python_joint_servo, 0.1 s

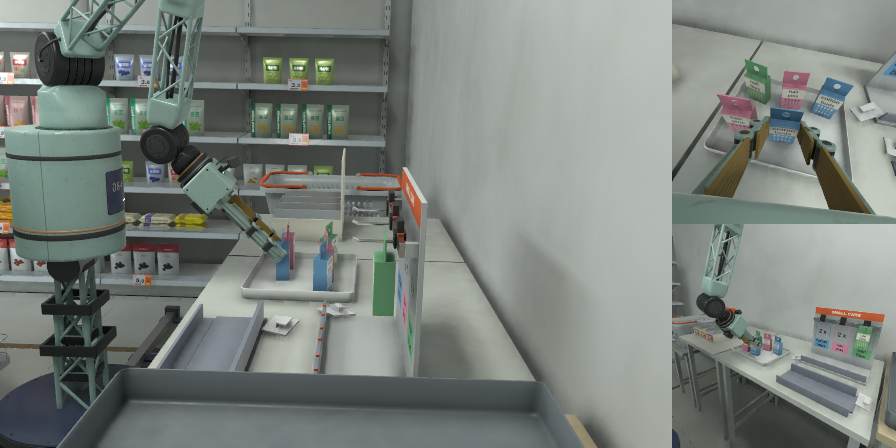R joints 45 60 138 140 57 -15, 614 -318 77, 70 7 -71, 9 -100 -1, 53. Torso joints 222. Base. Camera 779 -1722 458, -2 97 -22, 100 2 2
arm.servo_j([0.777, 1.042, 2.405, 2.446, 1.003, -0.267])
arm.gripper.move(0.053)
torso.move(0.222)
base.move(0.000, 0.000, 0.000)

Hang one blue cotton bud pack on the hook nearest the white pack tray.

arm.servo_j([0.781, 1.009, 2.411, 2.431, 0.982, -0.247])
arm.gripper.move(0.052)
